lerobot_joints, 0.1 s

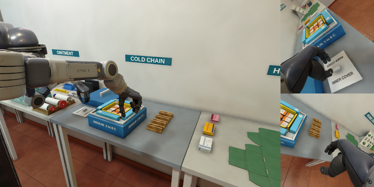R joints 104 96 -98 119 80 -44 19, 383 -389 252, 0 0 -100, 100 1 0, 47, tips 15 16 124, 23 78 125, 7 78 125, -10 40 66, -21 39 59. L joints 38 15 -21 95 44 -102 -73, 420 214 96, 0 0 -100, -38 93 0, 24, tips 15 -29 123, 24 -68 125, 7 -68 125, -10 -40 65, -21 -39 59. Torso joints 707. Base. Camera -9 -896 589, 62 69 -36, 74 -67 0
{"right_j1.pos": 104.5, "right_j2.pos": 96.4, "right_j3.pos": -98.2, "right_j4.pos": 118.6, "right_j5.pos": 80.5, "right_j6.pos": -44.1, "right_j7.pos": 18.7, "right_grip.pos": 49, "right_thumb_x.pos": 14.7, "right_thumb_y.pos": 16.1, "right_thumb_z.pos": 124.4, "right_index_x.pos": 23.5, "right_index_y.pos": 78.2, "right_index_z.pos": 125.4, "right_middle_x.pos": 6.7, "right_middle_y.pos": 78.3, "right_middle_z.pos": 125.3, "right_ring_x.pos": -9.7, "right_ring_y.pos": 39.7, "right_ring_z.pos": 65.5, "right_little_x.pos": -21.4, "right_little_y.pos": 38.8, "right_little_z.pos": 59.5, "left_j1.pos": 38.0, "left_j2.pos": 15.5, "left_j3.pos": -21.2, "left_j4.pos": 95.3, "left_j5.pos": 43.6, "left_j6.pos": -101.9, "left_j7.pos": -72.7, "left_grip.pos": 25, "left_thumb_x.pos": 15.3, "left_thumb_y.pos": -29.3, "left_thumb_z.pos": 123.4, "left_index_x.pos": 23.5, "left_index_y.pos": -67.8, "left_index_z.pos": 124.9, "left_middle_x.pos": 6.5, "left_middle_y.pos": -68.0, "left_middle_z.pos": 125.1, "left_ring_x.pos": -10.0, "left_ring_y.pos": -40.4, "left_ring_z.pos": 65.1, "left_little_x.pos": -21.4, "left_little_y.pos": -39.1, "left_little_z.pos": 58.9, "t1.pos": 707.0, "forward.pos": 0.0, "left.pos": 0.0, "turn_left.pos": 0.0}

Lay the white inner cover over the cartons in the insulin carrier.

{"right_j1.pos": 104.5, "right_j2.pos": 96.4, "right_j3.pos": -98.2, "right_j4.pos": 118.7, "right_j5.pos": 80.4, "right_j6.pos": -44.1, "right_j7.pos": 18.7, "right_grip.pos": 49, "right_thumb_x.pos": 14.8, "right_thumb_y.pos": 15.8, "right_thumb_z.pos": 124.4, "right_index_x.pos": 23.5, "right_index_y.pos": 78.4, "right_index_z.pos": 125.5, "right_middle_x.pos": 6.6, "right_middle_y.pos": 78.4, "right_middle_z.pos": 125.3, "right_ring_x.pos": -9.8, "right_ring_y.pos": 39.6, "right_ring_z.pos": 65.5, "right_little_x.pos": -21.2, "right_little_y.pos": 38.8, "right_little_z.pos": 59.5, "left_j1.pos": 38.0, "left_j2.pos": 14.6, "left_j3.pos": -21.3, "left_j4.pos": 94.9, "left_j5.pos": 42.9, "left_j6.pos": -100.9, "left_j7.pos": -73.8, "left_grip.pos": 28, "left_thumb_x.pos": 15.3, "left_thumb_y.pos": -25.6, "left_thumb_z.pos": 124.4, "left_index_x.pos": 23.6, "left_index_y.pos": -68.2, "left_index_z.pos": 125.0, "left_middle_x.pos": 6.5, "left_middle_y.pos": -67.8, "left_middle_z.pos": 125.9, "left_ring_x.pos": -10.0, "left_ring_y.pos": -40.4, "left_ring_z.pos": 65.9, "left_little_x.pos": -21.4, "left_little_y.pos": -39.1, "left_little_z.pos": 59.7, "t1.pos": 707.1, "forward.pos": 0.1, "left.pos": 0.0, "turn_left.pos": 0.0}
